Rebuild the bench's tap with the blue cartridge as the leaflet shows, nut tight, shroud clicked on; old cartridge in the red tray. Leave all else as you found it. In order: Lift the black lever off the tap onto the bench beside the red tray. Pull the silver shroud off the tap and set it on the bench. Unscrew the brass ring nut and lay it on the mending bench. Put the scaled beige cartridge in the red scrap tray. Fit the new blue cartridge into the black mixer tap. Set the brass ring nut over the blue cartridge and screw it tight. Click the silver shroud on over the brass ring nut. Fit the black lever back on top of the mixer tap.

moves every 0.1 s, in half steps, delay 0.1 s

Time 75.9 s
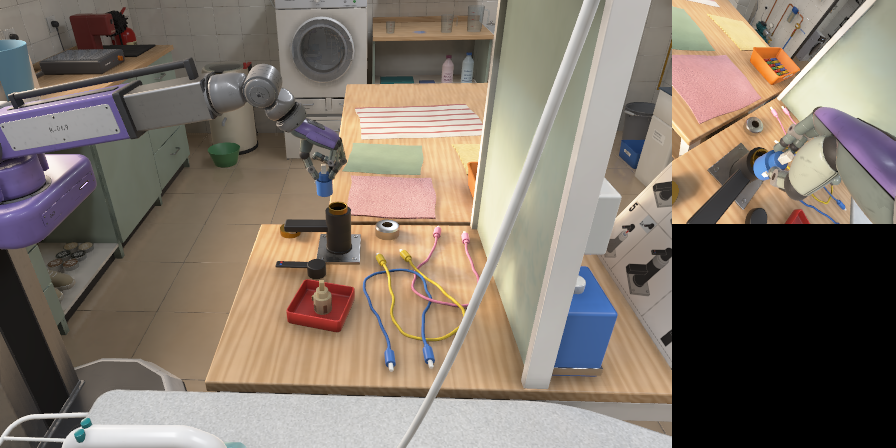C530 R489616500501600500598499518018t515530622i524563622m506563623r492530566l482530559e439571494

hold
hold
hold
hold
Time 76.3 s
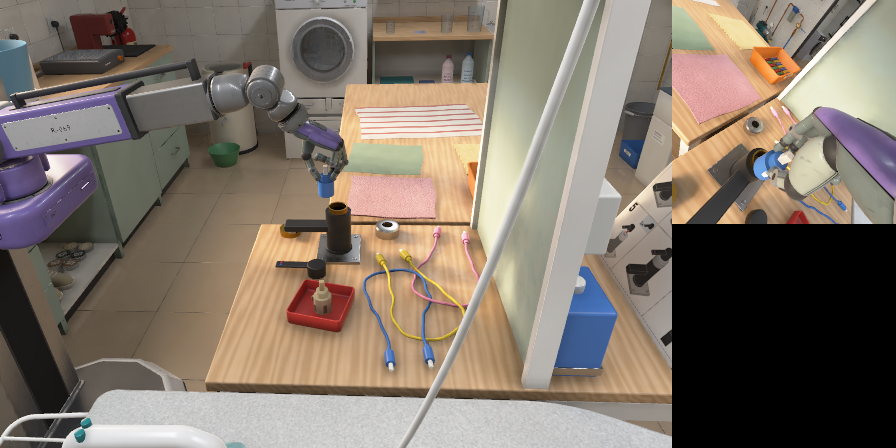C530 R490617500500600500598500518018t515530622i524563622m506563623r492530566l482530559e439571494

R520502501498502500500
R538508502496502499500
R534520503
R514526500498502498500
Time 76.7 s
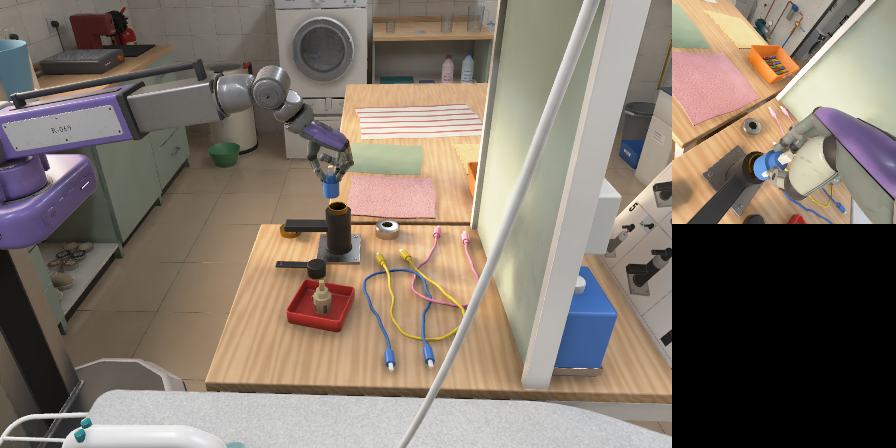C530 R495618500500600498599500517018t515530622i524563622m506563623r492530566l482530559e443572495

R502518498t501506499
R496504499
hold
Rt501506498r499500500
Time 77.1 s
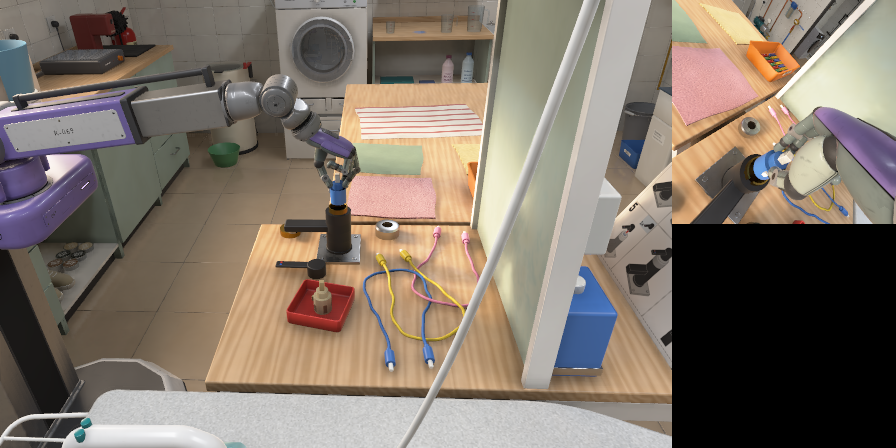C530 R497622501501600498599499516018t515530622i524563622m506563623r492530566l482530559e444575496

hold
R498500498500498502500
R498502498499496504500
R498506498499496504500
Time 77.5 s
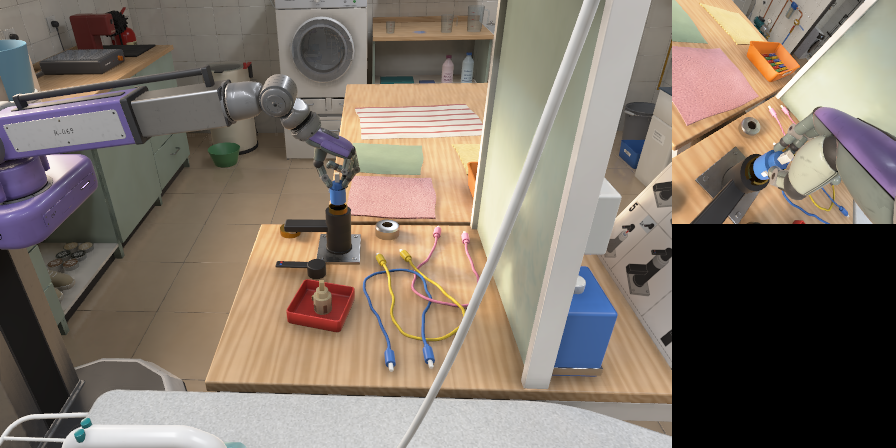C530 R497622501501600497599500517018t516531622i524563622m506563623r491530567l482530560e445575496

R498512498
R498516500
R498520500
R496524499
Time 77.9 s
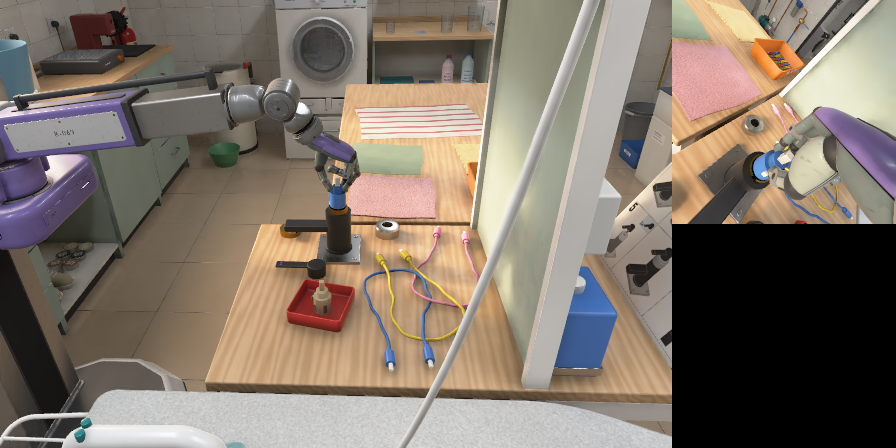C530 R497625500499600497598502518018t516531622i524563622m506563623r491530567l482530560e446577495

R496526497
R498524498
R498520500
R498514500
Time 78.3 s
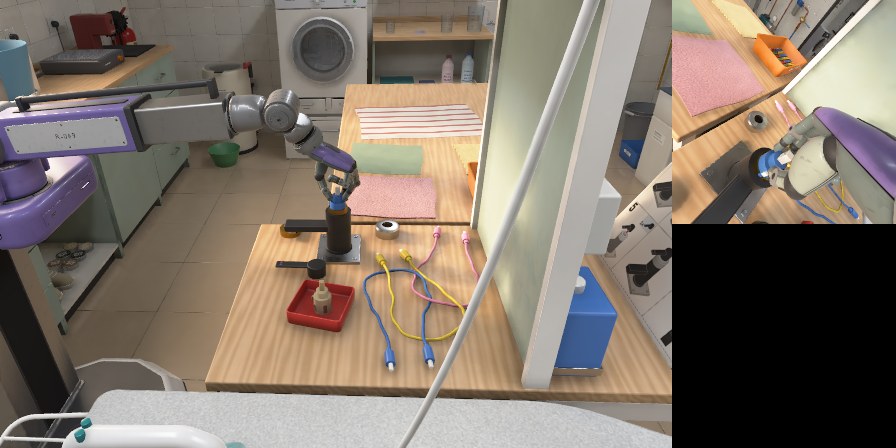C530 R497631500499600497598502518018t516531622i524563622m506563623r491530567l482530560e445582495

R498508500
R498504498
hold
hold
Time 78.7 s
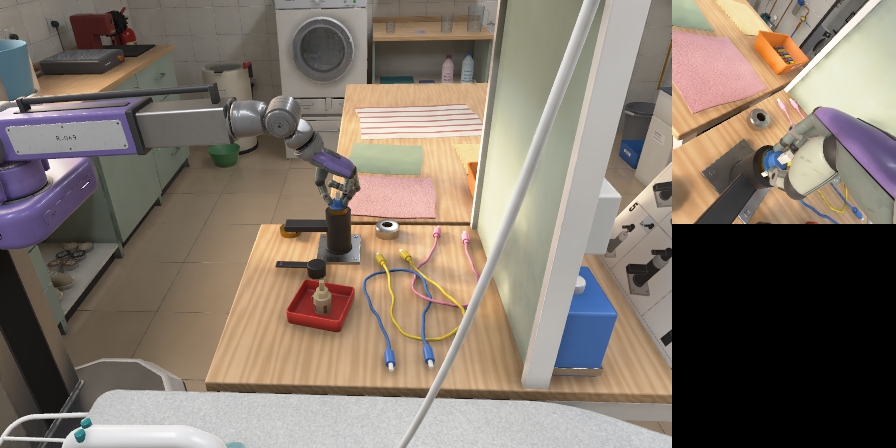C530 R497633500499600497598502519018t516530622i524563622m506563623r491530567l482530560e445584496

hold
Rt500503499i500499500m500498499
R498498500500498500500t500499500i499500500m499500500l499500500
Ri500501500m500501500l499500500
Rm500501500l501500500
Rt500499500i500501500m501502500l501500500
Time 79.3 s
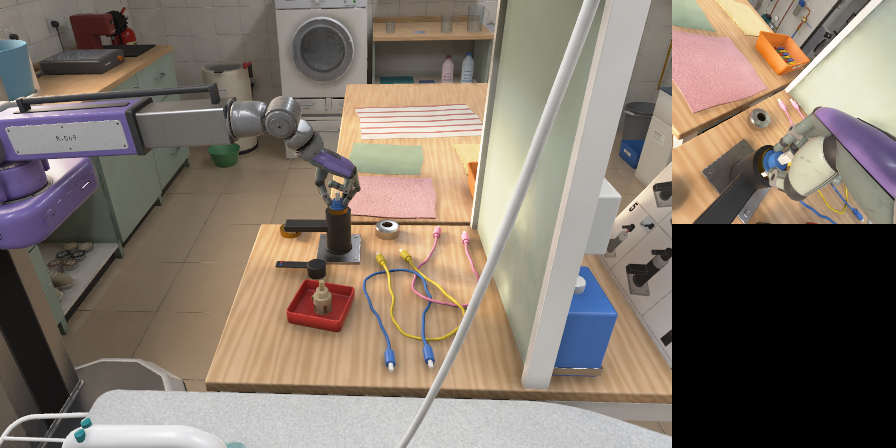C530 R497633500499600497598502519020t516529622i524564623m506564623r491530567l481530560e446584495

Ri500502500m500502500
Rt500495500i500505500m500505500r500500501l501500501
Rt500494500i500507500m500506500r500500505l501500504
Ri500505500m500505500r500500506l501501504
Rm500503500r500500506l501500506
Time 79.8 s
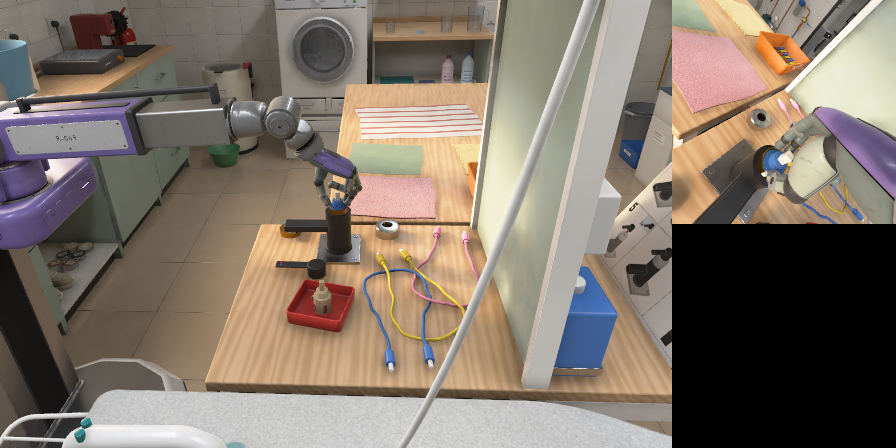C530 R497633500499600497598502519031t515524622i524570623m506570623r491530570l482530562e446584495

R498484500t500498500i500502500m500502500r500500504l500502507
R496458499t500495500i500505500m500505500r500501503
R491454503500496500500t500492500i500508500m500508500r500501502
R482478509500488500500t500490500i500511500m500511500r500501502l500501502
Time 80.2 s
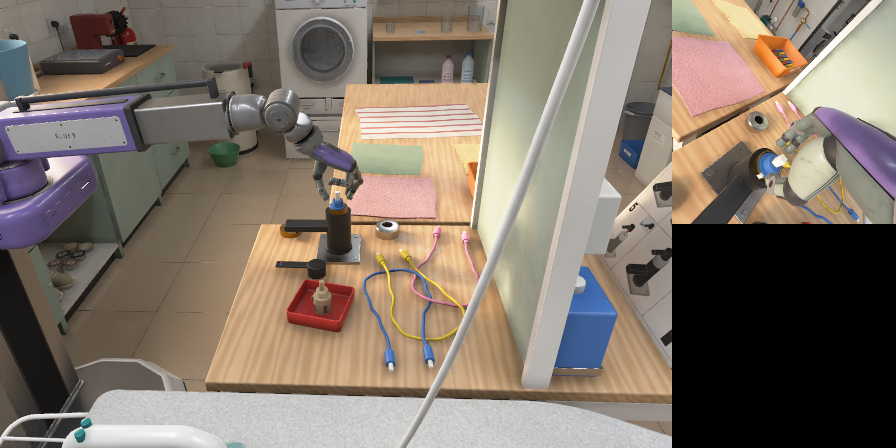C530 R496628501499600497598502520039t515520622i524574623m507574623r491530576l482532568e445581495

R471504518502480500500t500491500i500509500m500509500
R457520526502472500500l500500502
R446528532502466500500
R442532535502464500500
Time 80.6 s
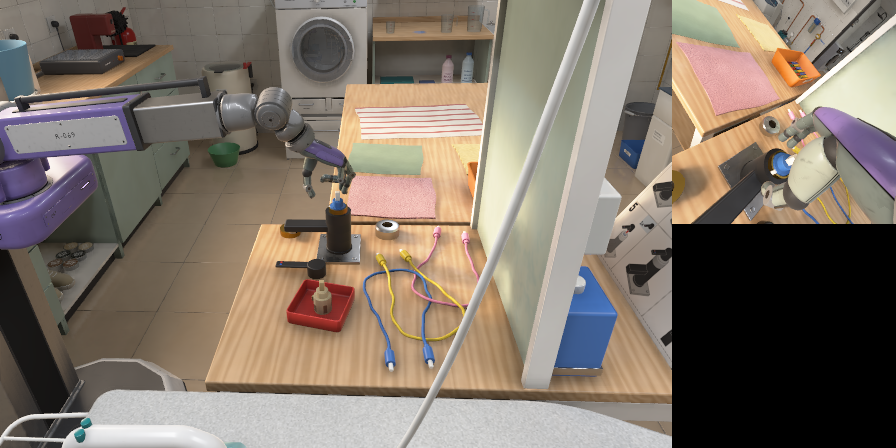C530 R490630505499600497594502535059t515511622i524584623m507585623r491531578l482532570e441581496

R442534535504462501500
R441534537504460501500
R441532537504460501500
R442532535502462500500
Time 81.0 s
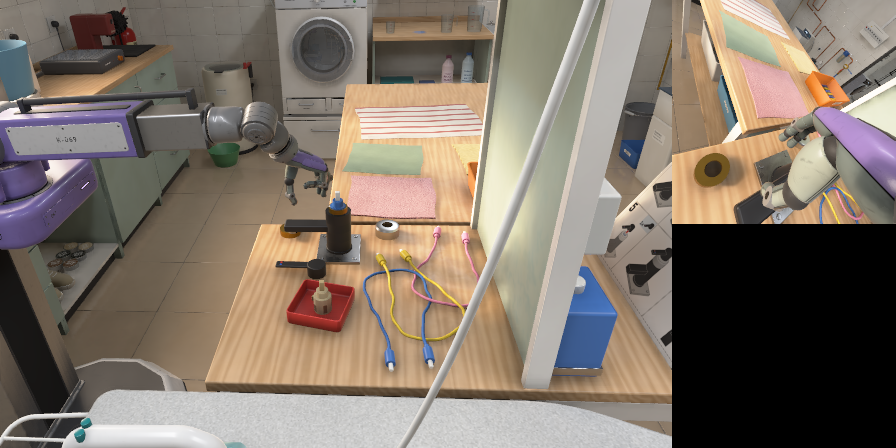C530 R478637513500600499580501560060t515510622i524585623m507585623r491531578l482532570e433587497

R448530532502466500500
R457524528502472500500
R469524519502480502500
R480530509502488502500
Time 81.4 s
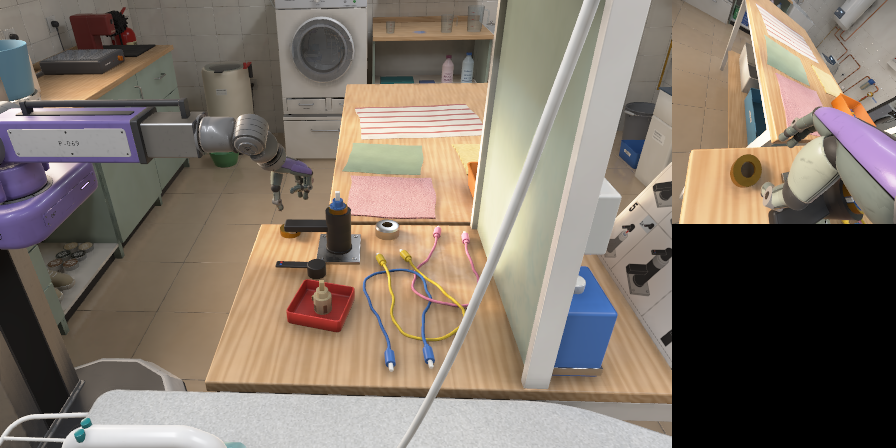C530 R468643520501600500565500576060t515510622i524585623m507585623r491531578l482532570e428593498

R491528503502494500500
hold
R498502500
hold
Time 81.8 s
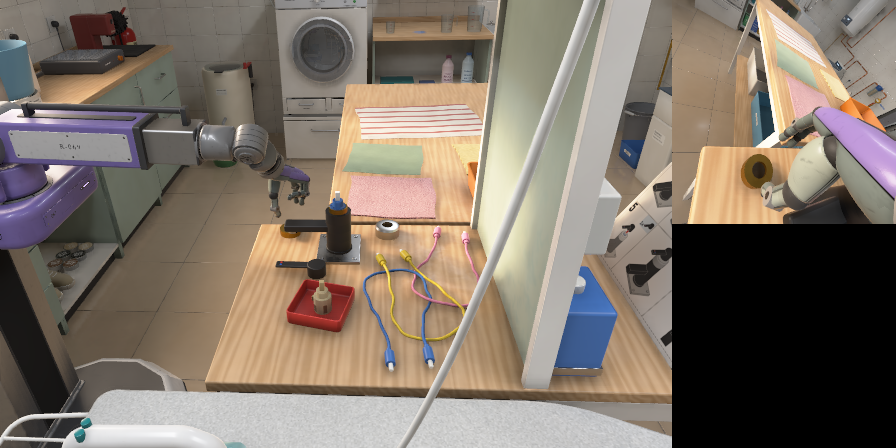C530 R466648521500600500561500579060t515510622i524585623m507585623r491531578l482532570e427597499

hold
R498510498
R498524498
R496540499
R496548499
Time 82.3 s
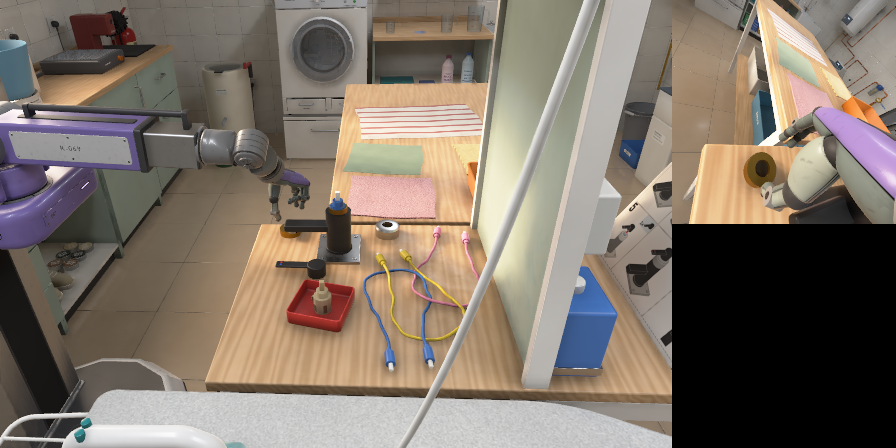C530 R466651521500600500561500579060t515510622i524585623m507585623r491531578l482532570e427599499

R498548500
R498542498t500502500i500495500m500498500
R498530498t500505500i500492500m500495500
R498518500i500492500
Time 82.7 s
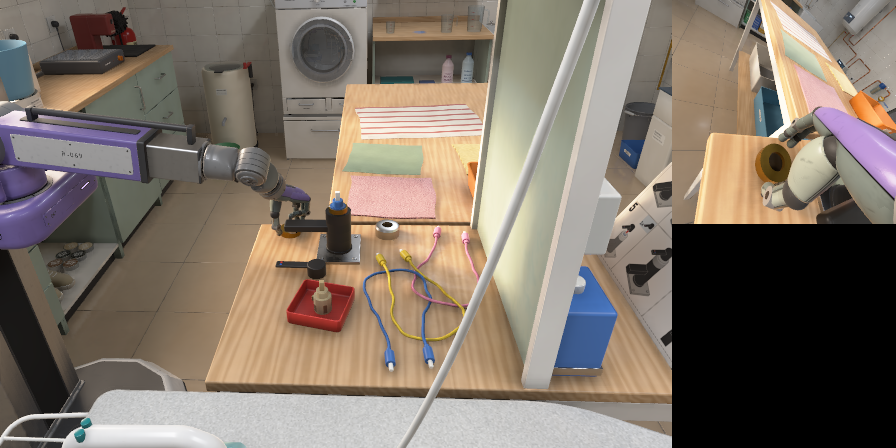C530 R466661521500600500561500579057t515511622i524582623m507584623r491531578l482532570e427608499

R498510500i500493500m500495500
Rt500502500i499500500m500495500
Rm500495500
Rt500497500m500495500
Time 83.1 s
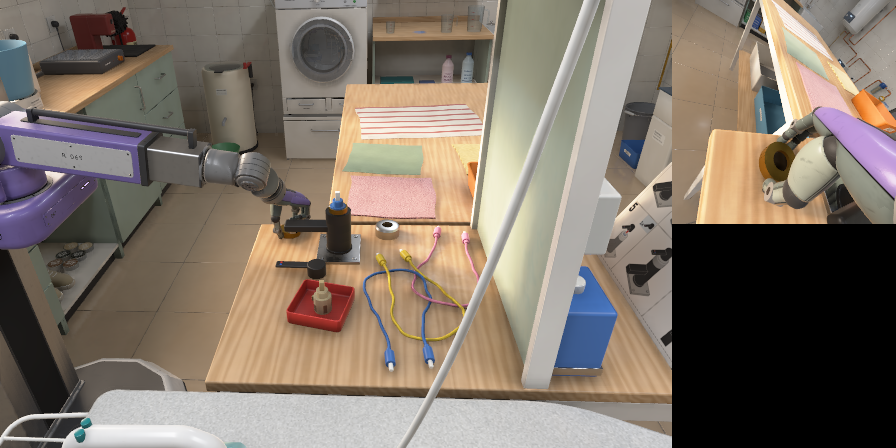C530 R466663521500600500562500579048t515515622i524577623m506578623r491531578l482532570e427610499

Rt500503499i500497500m500498499r500500499
Rt500509499i500494500m500497499r500499497l501500498
Rt500514498i500493500m500496499r500499496l502499496
Rt500512498r500499496
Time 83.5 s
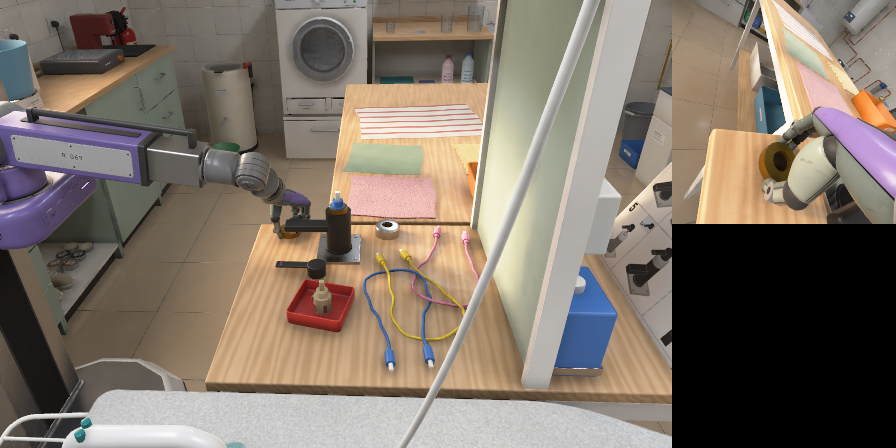C530 R466663521500600500562500579046t516515622i524576623m506577623r491531577l482532569e427610499

Rt501513498i499493500m500493499r500499496l502500496
R498488500i499492499r500499496l502500496
R498472500r500499496l501499496
R500452498r500499496l501499496
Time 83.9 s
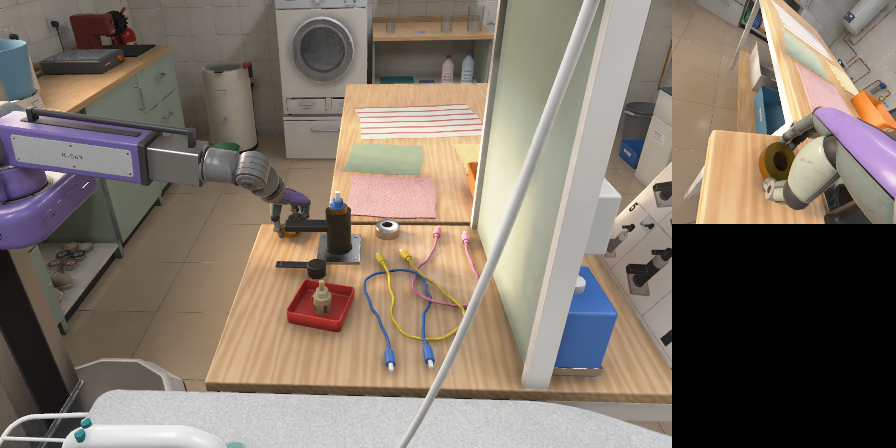C530 R466662521500600500561500579045t515516622i523575623m507576623r492529573l484531564e427609499

R503430494r500499496l500499496
R512426490r500499496
R523438483500500502500i500494500r500499496l500500498
R539444474r500500496l500501498
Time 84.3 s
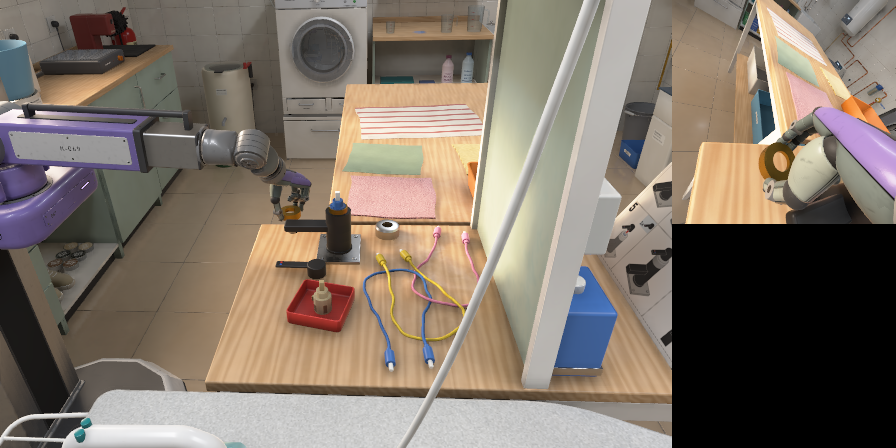C530 R468649520500600500562500579045t515515622i523575623m507576623r492528569l483530559e428599498

R552436466
R559428461
R561424459i499493499r500500497
R562426457
